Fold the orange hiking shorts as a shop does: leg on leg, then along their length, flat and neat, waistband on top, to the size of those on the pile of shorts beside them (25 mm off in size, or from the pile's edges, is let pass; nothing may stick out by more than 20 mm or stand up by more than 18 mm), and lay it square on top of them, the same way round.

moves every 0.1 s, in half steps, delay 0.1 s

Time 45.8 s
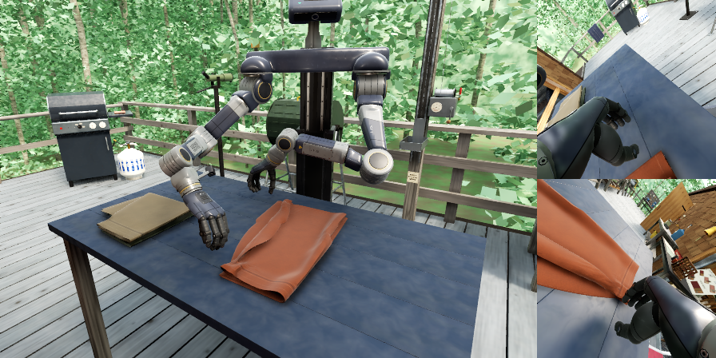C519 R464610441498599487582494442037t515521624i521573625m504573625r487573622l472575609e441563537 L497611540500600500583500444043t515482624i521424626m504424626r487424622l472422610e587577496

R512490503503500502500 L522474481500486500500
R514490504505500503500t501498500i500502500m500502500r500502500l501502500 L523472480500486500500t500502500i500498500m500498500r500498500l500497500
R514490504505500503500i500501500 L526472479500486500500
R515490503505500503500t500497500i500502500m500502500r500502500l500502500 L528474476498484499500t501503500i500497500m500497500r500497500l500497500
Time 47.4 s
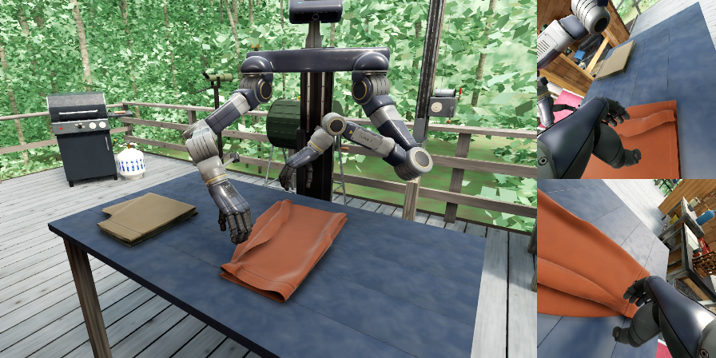C519 R478605444485599505580515442054t515512624i521581625m504581626r487582622l472584609e443556528 L527596508500600500600500508058t515490625i521417626m504417626r487417622l472414610e622580509

R529504507507500507500 L543494447500468500500t500501500i500499500
R529506507507500507500t500498500i500502500m500502500r500502500l500501500 L540496447500470500500t500502500i500498500r501498500l500499500
R525506505507500507500 L540498447498470499500
R521506505507500507500t500498500i500502500m500502500r500502500l500502500 L539498449498468499500t500502500i500498500m500498500r500498500l500499500
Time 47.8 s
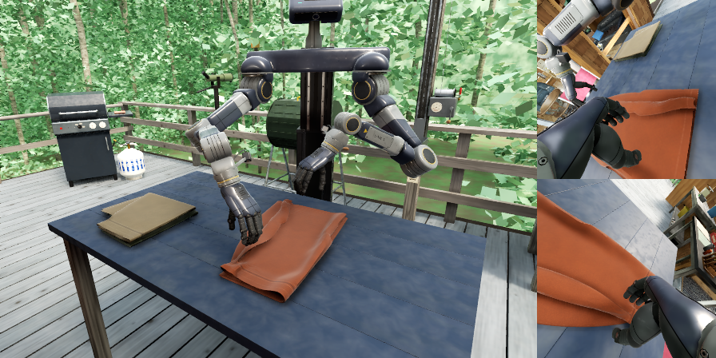C519 R484606445480597511579523443058t515510624i521583626m504583626r487584622l472586609e446555524 L536595496500600500595500531061t515491625i521415626m504415626r487415622l473412610e629580516

R517506507508500506500 L535498451500470500500
R511506505508502506500 L531500454500470500500t500502500i500498500m500498500r500498500l500498499
R507508504e508492488 L530502455498472499500
R504510505502500504500 L530500455498472499500t500502500i500498500m500498500r500498500l500498499
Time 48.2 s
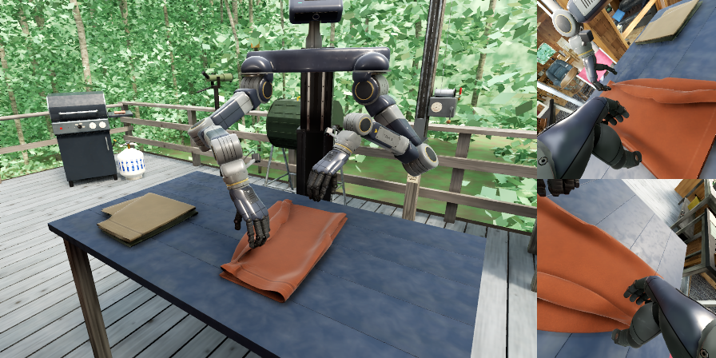C519 R488608446475595518578530445061t515509624i521585626m504585626r487586622l472589609e449554521 L544595485500600500585500553065t515493625i521413626m504413626r487413622l472411609e632580521

R501510506 L528500458500472500500
R502512504 L527502460500474500500t500502500m500498500r500498500l499495499
R502512504 L524502461500476500500r500499500
R502512504502500501500 L522502464500476500500t500502500i500499500m500498500r500498500
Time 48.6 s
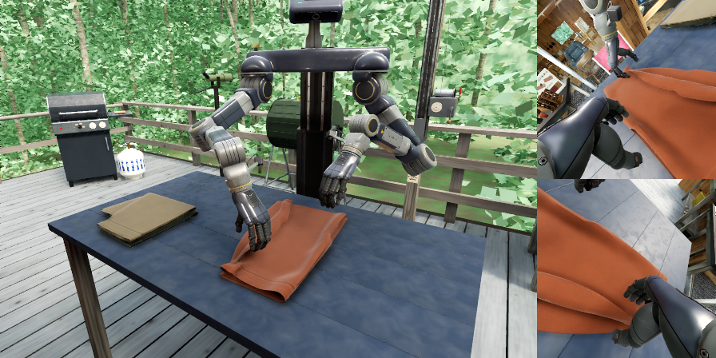C519 R488610447473595519577532445061t515509624i521585626m504585626r487586622l472589609e450554520 L551596475500600500572500570068t515495625i521411626m504411626r487411622l473412610e632581523

R501512503 L521502466498478499500r500499500l500498499
R501514503 L520502467498480499500i500498500r500499500
R499512504 L516502470500480500500t500501500e499498490
R499512504501500503500 L513504473500482500500t500501500m501499500r500499500
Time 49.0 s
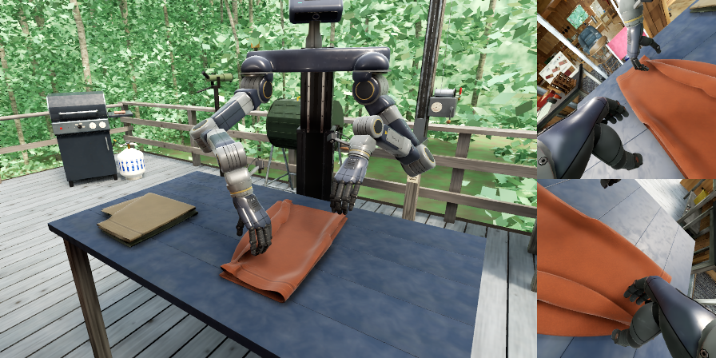C519 R488613447473594519577533445061t515509624i521585626m504585626r487586622l472589609e451555520 L556596466500600500559500581071t515496625i521410626m503410626r487409622l472408608e631581523

R501512503 L514502476498484499500l500499500
R502510504 L512502479498484499500t500501500i500499500m500499500r500499500
R501508503 L509502482500486500500r500499500
R499506502 L509502487500490500500
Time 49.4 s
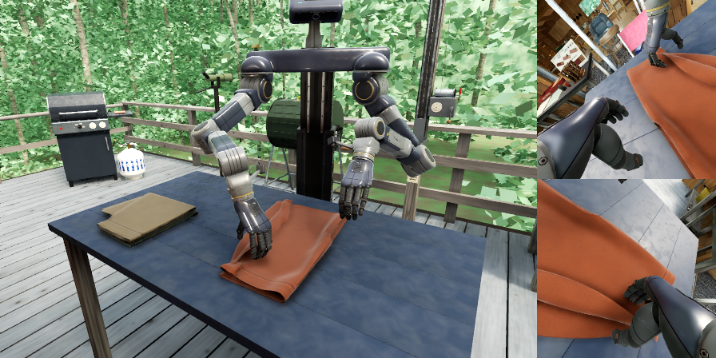C519 R488616447472594520576535445061t515509624i521585626m504585626r487586622l472589609e451556520 L559597460500600500547500588073t515497625i521409626m504409626r487408622l472406608e630581521

L506502492500494500500
R501500503 L501500498
hold
hold
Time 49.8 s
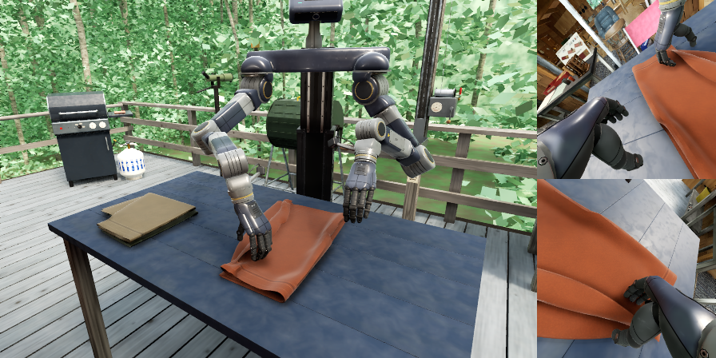C519 R488617447472594520576534445061t515509624i521585626m504585626r487586622l472589609e452556520 L560598458500600500543500590074t515498625i522409626m504409626r487408622l472407608e630581521

hold
hold
hold
R498498503 L498498503
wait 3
R493500507
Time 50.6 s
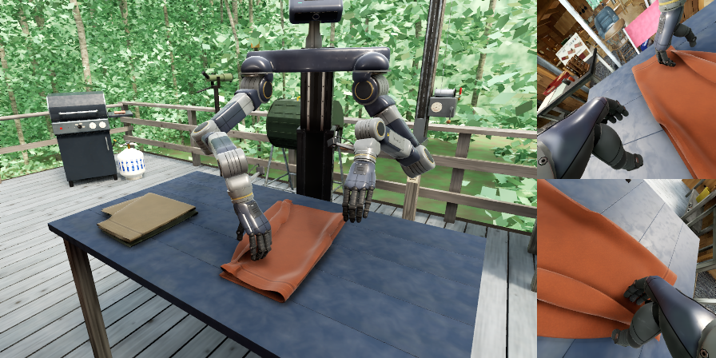C519 R488617448472594520576534445061t515509624i521585626m504585626r487586622l472589609e451556521 L560598458500600500543500590074t515498625i522409626m504409626r487408622l472407608e630581520

R486500514500502500500
R482500519
R481498521500502500500
R483498522
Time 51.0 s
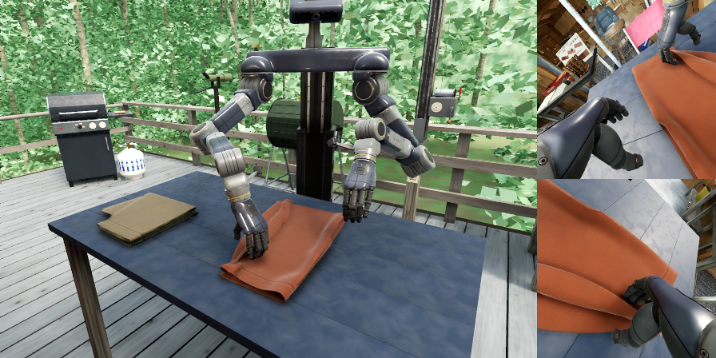C519 R486617450472594520576534445061t515509624i521585626m504585626r487586622l472589609e449557523 L560598458500600500543500590074t515498625i522409626m504409626r487408622l472407608e630581520

R484500523501502498500e482500517
R484500523501504498500
R483498522500506500500
R484498528500506500500
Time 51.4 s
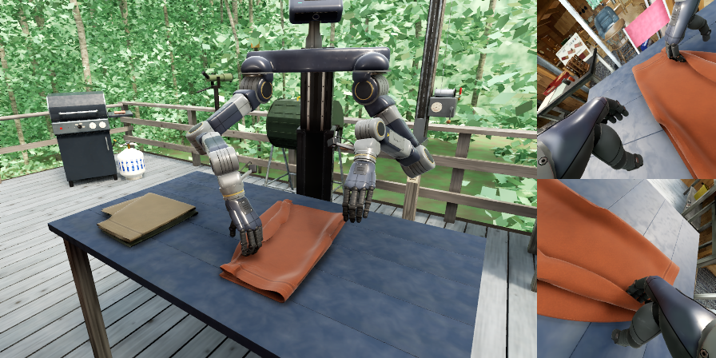C519 R482617454473594521575534443061t515509624i521585626m504585626r487586622l472589609e445558527 L560598458500600500543500590074t515498625i522409626m504409626r487408622l472407608e630581520

R486498532500508500500
R490498532500508500500
R490498532500508500500
R494498534500510500500
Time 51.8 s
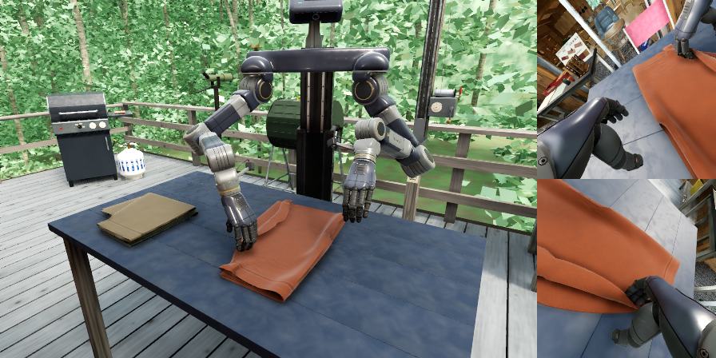C519 R479617460474594522572534439061t515509624i521585626m504585626r487586622l472589609e441560534 L560598458500600500543500590074t515498625i522409626m504409626r487408622l472407608e630581520

R497498534502510501500
R502498533502510501500
R505498532500510500500
R507498533500510500500
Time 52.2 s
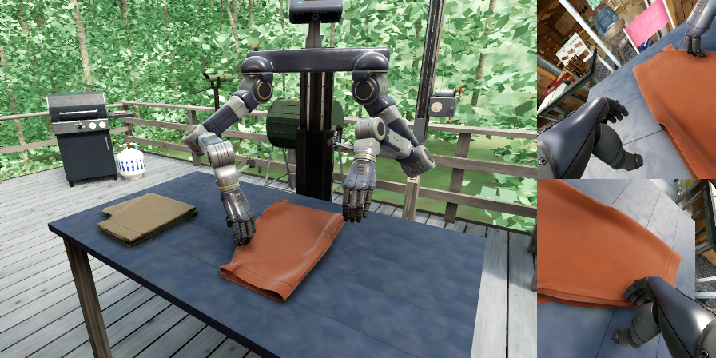C519 R478617467476594524567535434061t515509624i521585626m504585626r487586622l472589609e438563540 L560598458500600500543500590074t515498625i522409626m504409626r487408622l472407608e630581520

R508498534500510500500
R510498536500510500500e493508524
R510498536500510500500e494506523
R511498534500510500500
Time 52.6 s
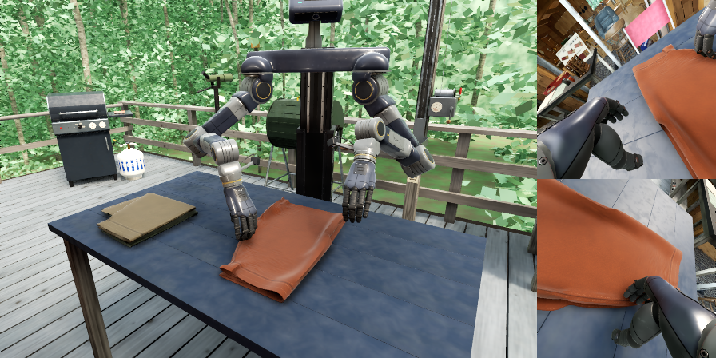C519 R479617475478594526561534429061t515509624i521585626m504585626r487586622l472589609e437566547 L560598458500600500543500590074t515498625i522409626m504409626r487408622l472407608e630581520

R512500532500510500500
R510498531500510500500
R510498531503508499500
R510500528502508501500
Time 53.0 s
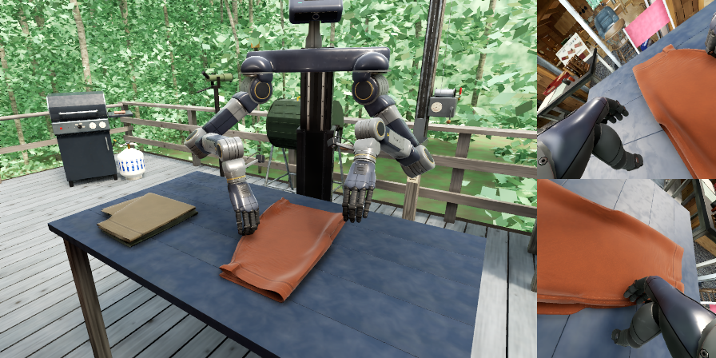C519 R482617482480594527555534424061t515509624i521585626m504585626r487586622l472589609e437569553 L560598458500600500543500590074t515498625i522409626m504409626r487408622l472407608e630581520

R511500527500508500500
R511498527500508500500
R511498527500508500500
R511500527500508500500
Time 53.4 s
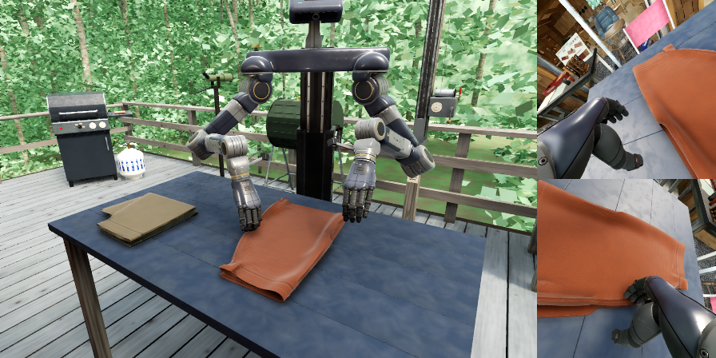C519 R484617488481594529551534421061t515509624i521585626m504585626r487586622l472589609e437571557 L560598458500600500543500590074t515498625i522409626m504409626r487408622l472407608e630581520

R510500524500506500500e500504514
R509498523500506500500
R508498520500506500500
R507498512
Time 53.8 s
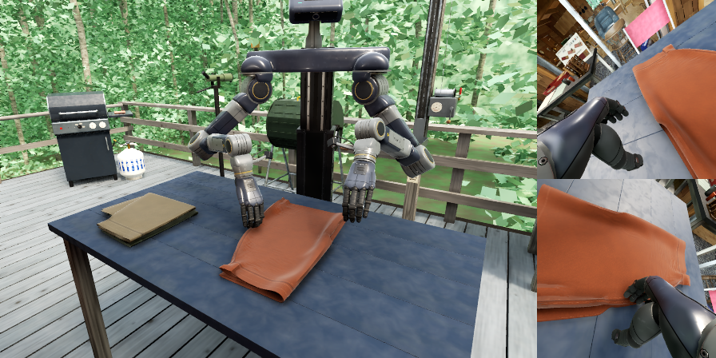C519 R486617493483594530546534418061t515509624i521585626m504585626r487586622l472589609e438573561 L560598458500600500543500590074t515498625i522409626m504409626r487408622l472407608e630581520

hold
hold
hold
hold
R500500500 B499501498
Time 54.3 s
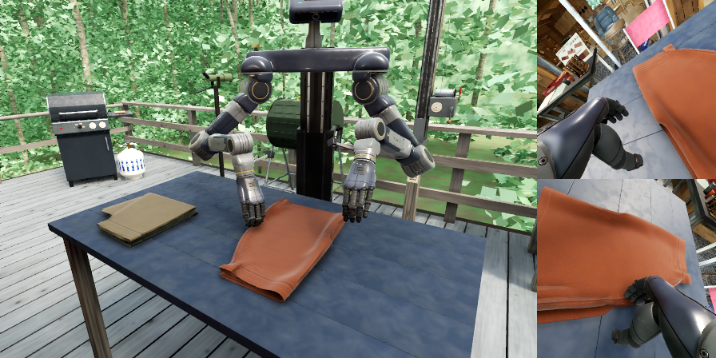C519 R487616494484594530545534418061t515509624i521585626m504585626r487586622l472589609e438573562 L560598458500600500543500590074t515498625i522409626m504409626r487408622l472407608e630581520

R501500496500498500500 B498502495
R503498492500496500500 B497503493
R505498489500496500500 B497503491
R504500486500496500500 L502500501 B496504489
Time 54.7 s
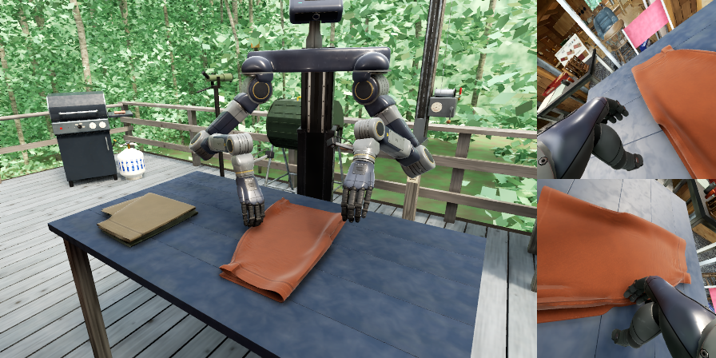C519 R487617494484594530545535418061t515509624i521585626m504585626r487586622l472589609e439573562 L559598459500600500544500590074t515498625i522409626m504409626r487408622l472407608e630581520

R504500483500494500500 B495505486
R505498482500494500500 B495506485
R506498480500494500500 B494506483
R506500477498492499500 B493507482
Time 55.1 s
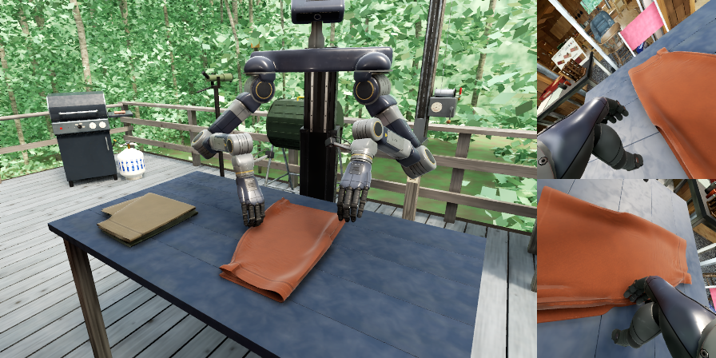C519 R487617494484594531545535418061t515509624i521585626m504585626r487586622l472589609e441572564 L557598460500600500547500588074t515498625i522409626m504409626r487408622l472407608e630581518

R505500475497492501500 B493507480
R508498474499492502500 B493508479
R508498474500492500500 B492508478
R507498471500492500500 B492509478
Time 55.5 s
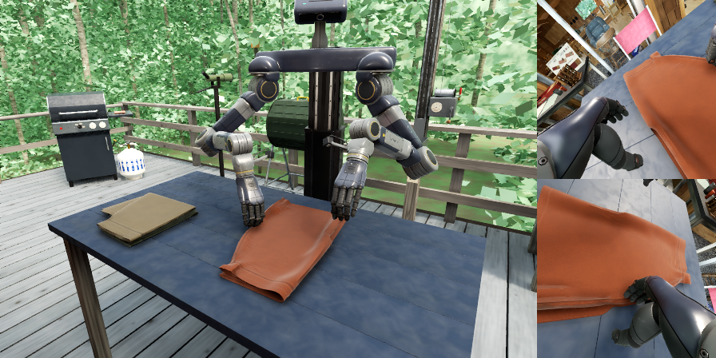C519 R487617494483594530545535418061t515509624i521585626m504585626r487586622l472589609e444570566 L553598461500600500553500585074t515498625i522409626m504409626r487408622l472407608e630581515

R507500471500490500500 B492509477
R507500471500490500500 B492509477
R507498471498492499500 B492508477
R507498471498492499500 B492508477
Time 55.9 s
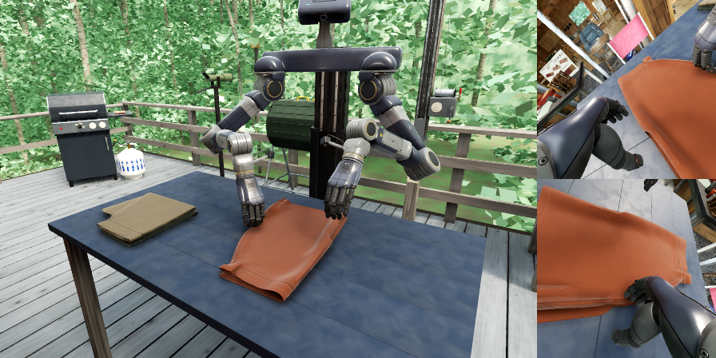C519 R487617494483594531545535418061t515509624i521585626m504585626r487586622l472589609e449568568 L550598463500600500559500581074t515498625i522409626m504409626r487408622l472407608e630581512

R506500473500490500500 B492508478
R508500474500490500500 B492508479
R507498476499492502500 B493508480
R506498477499494502500e501486474 B494507481
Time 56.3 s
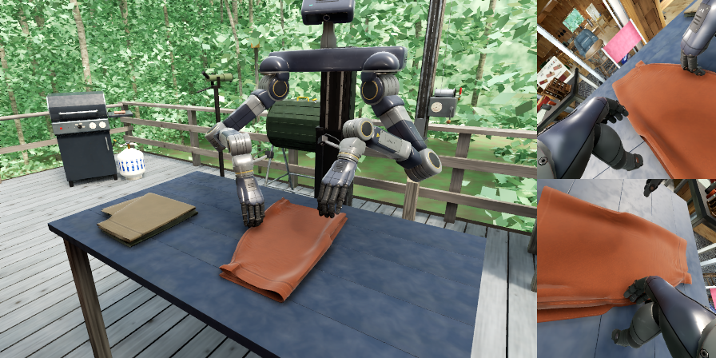C519 R487617494484594531546535418061t515509624i521585626m504585626r487586622l472589609e454566571 L546598466500600500564500577074t515498625i522409626m504409626r487408622l472407608e630581509

R506500477500494500500 B494507482
R503500481498494499500 B494506484
R504498483498494499500 B495505486
R504498486500494500500 B496504488
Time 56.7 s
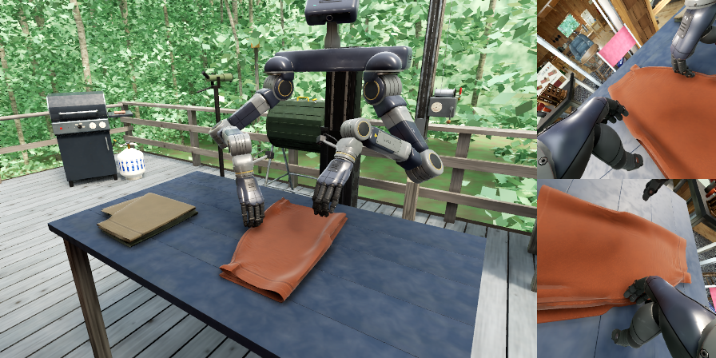C519 R487617494484594531545535418061t515509624i521585626m504585626r487586622l472589609e457564572 L544598468500600500568500573074t515498625i522409626m504409626r487408622l472407608e629581506

R502498489 B496504489
R503498492500498500500 B497503491
R503500495 B498502494
R502500497500498500500 B499502497
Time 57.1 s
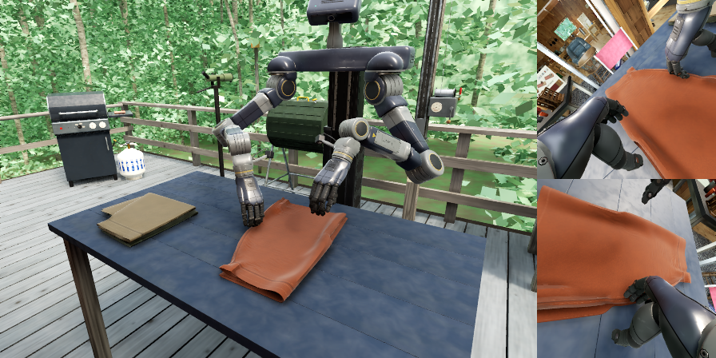C519 R486616494484594531545535418061t515509624i521585626m504585626r487586622l472589609e460562573 L542598469500600500571500571074t515498625i522409626m504409626r487408622l472407608e629581504

hold
hold
hold
hold
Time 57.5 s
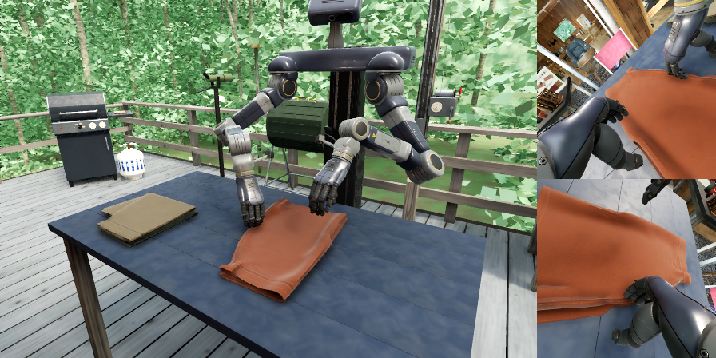C519 R487617494484594531545535418061t515509624i521585626m504585626r487586622l472589609e461562573 L542598469500600500571500570074t515498625i522409626m504409626r487408622l472407608e629581504

R502498511500502500500
R507498519
R507498522500502500500
R506498523497504501500
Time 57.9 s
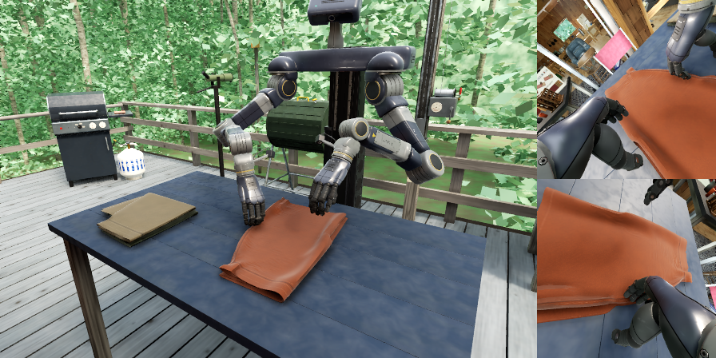C519 R487616497484594531544535417061t515509624i521585626m504585626r487586622l472589609e460563575 L542598469500600500571500570074t515498625i522409626m504409626r487408622l472407608e629581504

R506498523497504501500
R508498524500504500500
R508500524500504500500
R508498524500506500500
